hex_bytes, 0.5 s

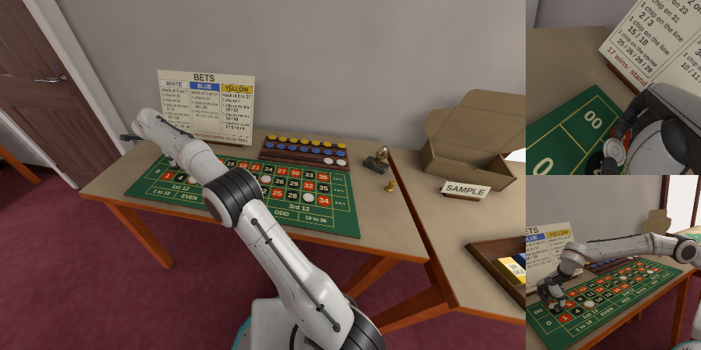R -385 552 676, -1 100 1, -5 -1 100, 18, tips 24 38 154, 24 93 157, 9 62 96, -14 59 86, -30 57 77. Base. Camera 565, 0 69 73, 100 0 0

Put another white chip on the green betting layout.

7E47FF772800800800CEF7F07A88017F28658028008008188027F38227F87F2817800800800
